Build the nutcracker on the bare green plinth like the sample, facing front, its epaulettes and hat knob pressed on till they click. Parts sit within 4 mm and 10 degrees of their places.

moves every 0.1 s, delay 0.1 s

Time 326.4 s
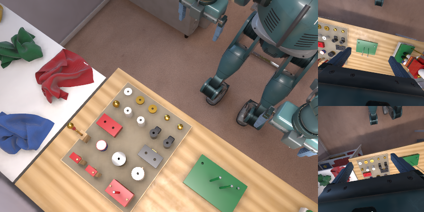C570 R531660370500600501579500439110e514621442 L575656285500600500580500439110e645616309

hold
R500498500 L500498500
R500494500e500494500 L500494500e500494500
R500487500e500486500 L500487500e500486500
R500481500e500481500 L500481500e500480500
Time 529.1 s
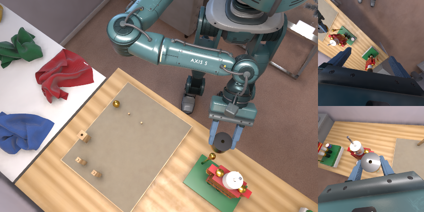C570 R546673285486572432402502522049e482634346 L623616282501600500599500490110e663577343

R522472486
R513481485
R506489486499499499500
R501495491
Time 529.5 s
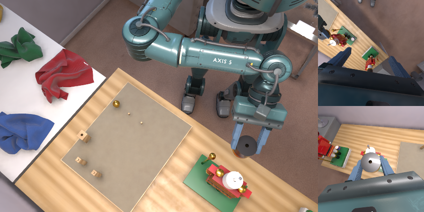C570 R556661279487572432402502520049e491628340 L623616282500600500599500490110e663577343

hold
hold
hold
R498500490
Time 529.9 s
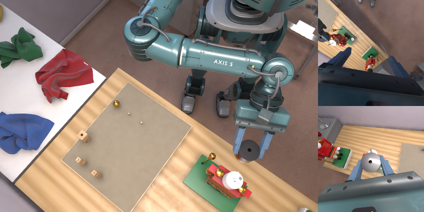C570 R557659277488572431402503520049e492628339 L623616282500600500599500490110e663577343

R495500479e504497498
R494501473501501500500e507495497
R494502472e506499497
R495502475
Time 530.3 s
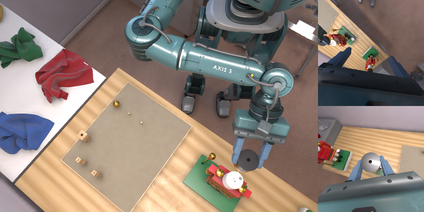C570 R555660270488572432402503520049e493627339 L623616282500600500599500490110e663577343

R496503481
R498506490
R500506496
R500506499
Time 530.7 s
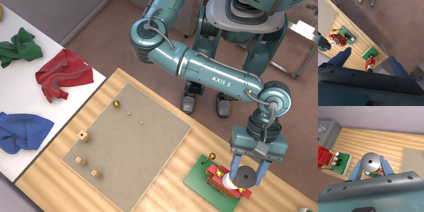C570 R553661261488572432402503521049e495628338 L623616282500600500599500490110e664576343

R500506500
hold
hold
hold
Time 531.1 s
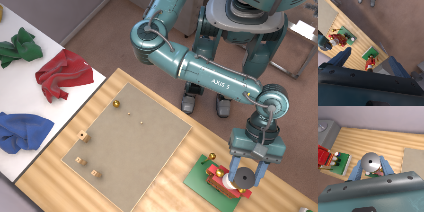C570 R553664261488572432402503521049e495629338 L623616282500600500599500490110e664576343

R500508501
R500517501
R500523500
R500522500
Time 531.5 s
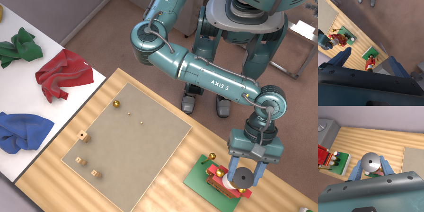C570 R553667261488572432402503521049e495631338 L623616282500600500599500490110e664576343

R500518500
R500512500
R500506500
R500503500500500501510
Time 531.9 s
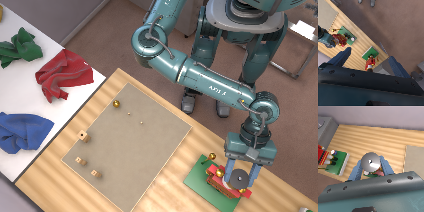C570 R553675261488572432402503521049e495635338 L623616282500600500599500490110e664576343

hold
hold
hold
hold
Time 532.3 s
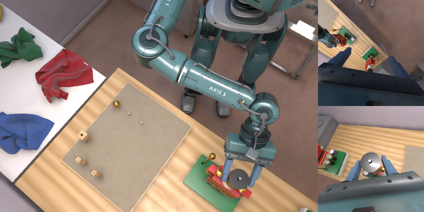C570 R553676261487572432402502521059e496635338 L623616282500600500599500490110e664576343

hold
R502493507
R503485515
R502480519
R500481520
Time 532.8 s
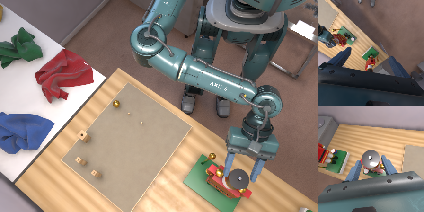C570 R554672265487572432402502520059e495634338 L623616282500600500599500490110e664576343

R495485520500501500500
R489491520501501500497
R481498518
R474506517500501500494
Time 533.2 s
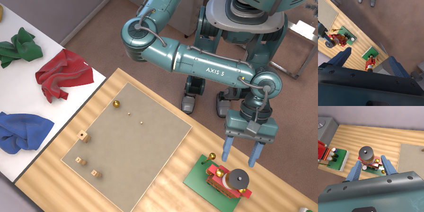C570 R551666274487572432402502521056e490631341 L623616282500600500599500490110e664576343

R466515516
R460521515500502500495
R457525514
R456527514500502500500
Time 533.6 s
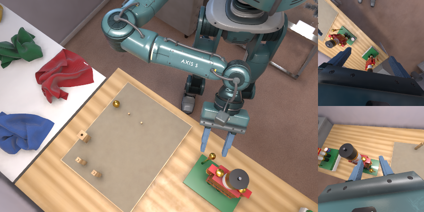C570 R536673281485572432403502523047e477634349 L623616282500600500599500490110e664576343

R457528514500502500500
R457529514500502500500
R457530515500502500500
R458530517500503500500
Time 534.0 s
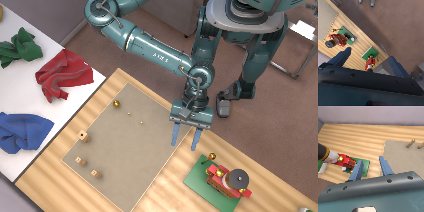C570 R517685287483572432403502526047e464638364 L623616282500600500599500490110e664576343

R459529519
R460529520501502500500
R460529521500503500500
R461528523500503500500
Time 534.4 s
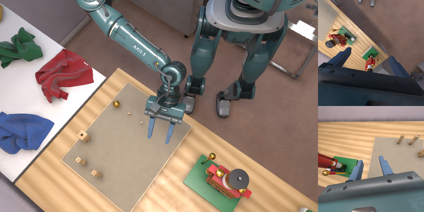C570 R499698295481572433404502529047e456640380 L623616282500600500599500490110e664576343

R462527526500502500500
R463527528500502500500
R464527531500502500500
R466525532500502500500
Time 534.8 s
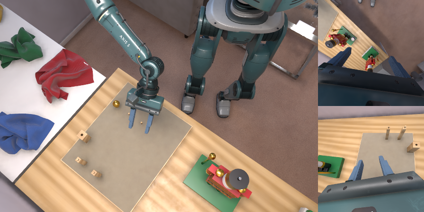C570 R483710306479572434406502533047e451639395 L623616282500600500599500490110e664576343

R468524535500502500500
R470524538500502500500
R472523540500502500500
R475523541500502500500
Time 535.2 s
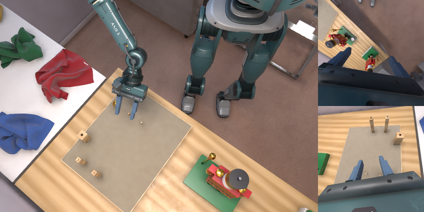C570 R469720322477571434407502536047e450635408 L623616282500600500599500490110e664576343

R479523540500502500500
R483522537
R487522529500501500500
R492521520
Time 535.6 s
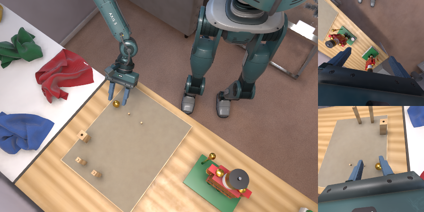C570 R460730339475571434407502538047e450632415 L623616282500600500599500490110e664576343

R495519510
R497516503501501500500
R499510500
hold
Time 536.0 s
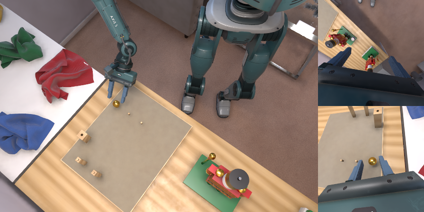C570 R458738342474572435408502539047e450634413 L623616282500600500599500490110e664576343

hold
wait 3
R499500499
hold
hold
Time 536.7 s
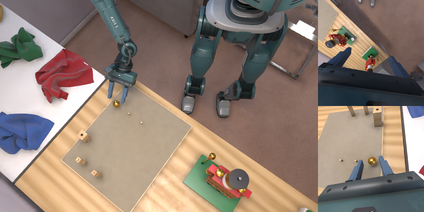C570 R458738342474572435408502539047e450635413 L623616282500600500599500490110e664576343

hold
R498506495
R497512490
R497515492
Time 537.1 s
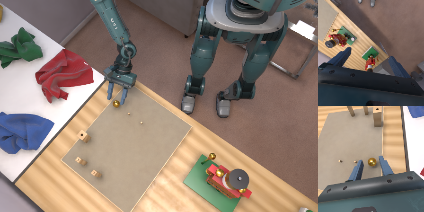C570 R458740341474572435408502539047e450636412 L623616282500600500599500490110e664576343

R499514496
R500512499
R500509500
R500505501
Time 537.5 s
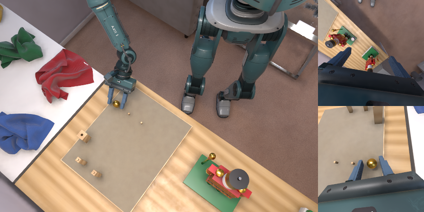C570 R457745339474572435408502539047e450640408 L623616282500600500599500490110e664576343

hold
hold
R500500500500500500473
hold
hold
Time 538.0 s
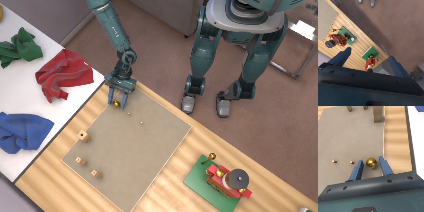C570 R457746339474572435408502539047e450641407 L623616282500600500599500490110e664576343

hold
hold
hold
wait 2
R500490499
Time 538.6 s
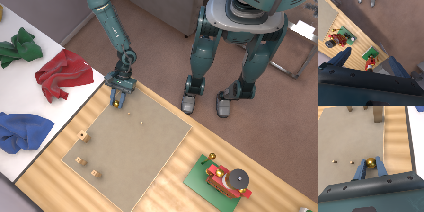C570 R457746339474572435408502539028e451641407 L623616282500600500599500490110e664576343

R501481498
R506477494
R512478489
R520479481500499500500
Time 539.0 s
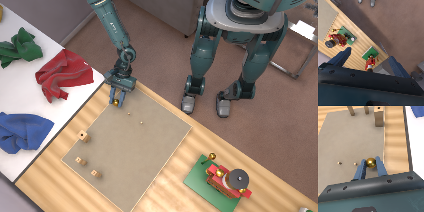C570 R458740338474572435408502539028e450637410 L623616282500600500599500490110e664576343

R528481475
R536482471500499500500
R541482470e502510475
R542481470500498500500e503509472
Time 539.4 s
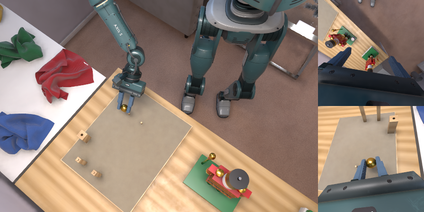C570 R470731328475572435407502538028e450638407 L623616282500600500599500490110e663576343

R542480470e505509469
R543480472500498500500
R543479473
R542477474500498500500
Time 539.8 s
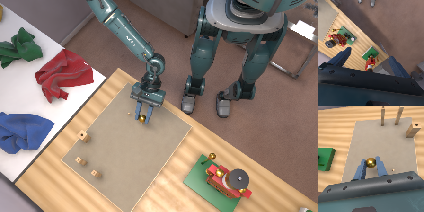C570 R488722316477572435406502535028e452643394 L623616282500600500599500490110e663577343

R542475474
R542473475500498500500
R541472477
R540471478499498500500
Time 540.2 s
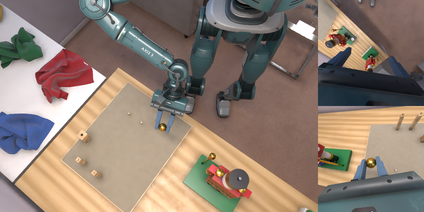C570 R506712305479572434406502533028e458646378 L623616282501600500599499490110e663577343

R540470478e521495463
R539468478500498500500
R539467479
R538466480500499500500
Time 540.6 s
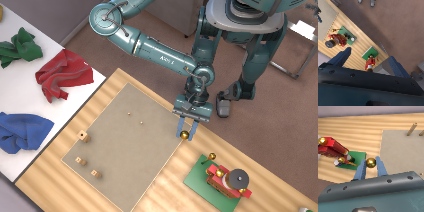C570 R524699295480572433405502530028e467644362 L623616282501600500599499490110e663577343

R537465480500498500500
R536464479
R535463479499499499500
R533462479499499499500
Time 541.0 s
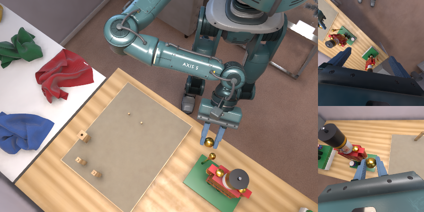C570 R540684286482572433404502528028e479639349 L623616282501600500599499490110e663577343

R530462478500498500500
R525466478
R519472478
R511480480
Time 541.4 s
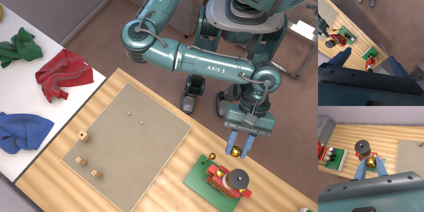C570 R553668277483572433403502526028e491632340 L623616282500600500599500490110e663577343

R504487483
R500495490
hold
hold
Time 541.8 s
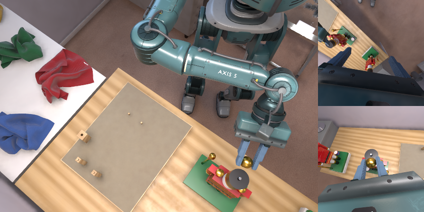C570 R556662270483573433403502526028e496629338 L623616282500600500599500490110e663577343

hold
hold
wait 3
R497501491
R495501482
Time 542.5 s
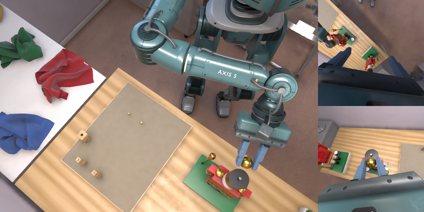C570 R556662270484572433403502526028e496629338 L623616282500600500599500490110e663577343

R494502479
R494504481500499500500
R496505488
R499506496
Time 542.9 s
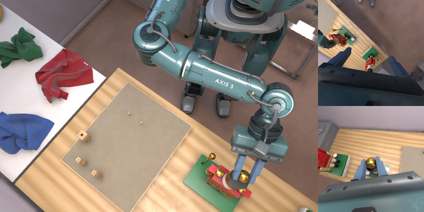C570 R553663261484573433403502525028e497630337 L623616282500600500599500490110e663577343

R500506500
R500506500
R500506500
R500506500
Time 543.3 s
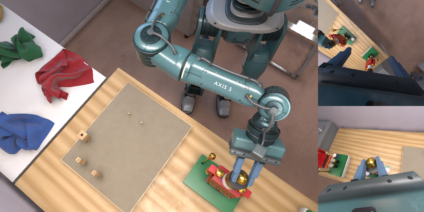C570 R553666261484572433403502525028e497631337 L623616282500600500599500490110e663577343

hold
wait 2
R500502500
R500503500500500500510
R499503500500500500507
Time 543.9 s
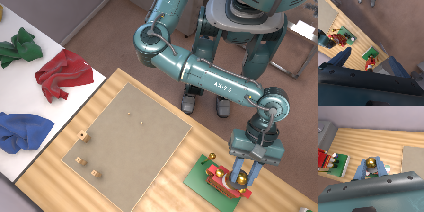C570 R553667261484572433403502525028e497632337 L623616282500600500599500490110e663577343

hold
hold
R501498500
R501490500
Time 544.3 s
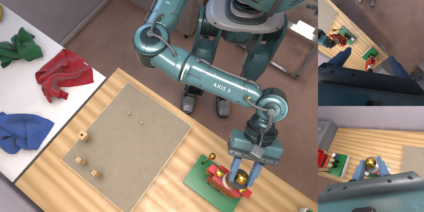C570 R553668261484572433403502525035e497632337 L623616282500600500599500490110e663577343

R501483500
R501482500
R501487500
R500492500
